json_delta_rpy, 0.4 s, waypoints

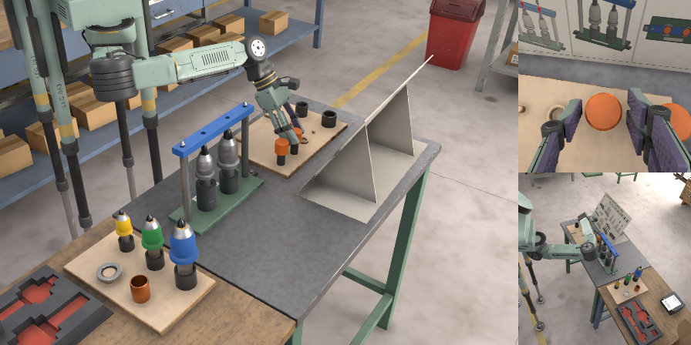R 677 289 876, 49 25 -83, 45 -89 0, 50. Base. Camera 1595 -533 1633, -64 49 -59, 60 80 2

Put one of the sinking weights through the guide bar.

{"arm": {"position": {"x": -0.2, "y": 0.3, "z": -2.6}, "grip": 0.08}}
